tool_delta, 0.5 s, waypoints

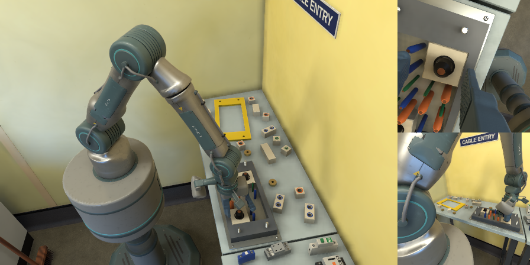R 7 901 591, 0 100 -1, -99 0 -14, 68. Base. Camera 973, -7 67 74, 99 11 0

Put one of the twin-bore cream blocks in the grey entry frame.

R538313486500499537474 B500500500
